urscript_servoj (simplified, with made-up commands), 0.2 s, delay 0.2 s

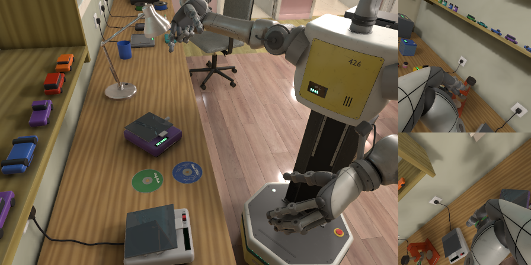R joints 14 86 37 123 -87 94 -41, 452 -354 1264, 62 67 -40, 34 -69 -63, 67, tips 9 -6 134, 16 108 135, 7 47 80, -11 43 71. L joints 36 42 -5 118 -129 71 -95, 628 121 1114, 29 -83 -48, -94 -34 4, 104, tips 9 10 133, 25 -112 135, 7 -113 135, -11 -113 131. Torso joints 702. Camera 1035 274 1600, -56 -54 -63, -70 71 1
right: servoj([0.2388, 1.4974, 0.6508, 2.1491, -1.5122, 1.6357, -0.7107])
right: rq_move(91)
right: set_thumb([0.009, -0.006, 0.134])
right: set_index([0.016, 0.108, 0.135])
right: set_middle([0.007, 0.047, 0.080])
right: set_ring([-0.011, 0.043, 0.071])
left: servoj([0.6203, 0.7243, -0.0834, 2.0615, -2.2530, 1.2439, -1.6549])
left: rq_move(0)
left: set_thumb([0.009, 0.010, 0.133])
left: set_index([0.025, -0.112, 0.135])
left: set_middle([0.007, -0.113, 0.135])
left: set_ring([-0.011, -0.113, 0.131])
set_torso([0.702])

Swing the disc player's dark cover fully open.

right: servoj([0.2959, 1.4318, 0.3115, 1.9219, -1.1640, 1.5724, -0.6000])
right: rq_move(105)
right: set_thumb([0.010, -0.004, 0.133])
right: set_index([0.016, 0.105, 0.135])
right: set_middle([0.007, 0.046, 0.080])
right: set_ring([-0.011, 0.043, 0.072])
left: servoj([0.6199, 0.7245, -0.0829, 2.0625, -2.2529, 1.2438, -1.6545])
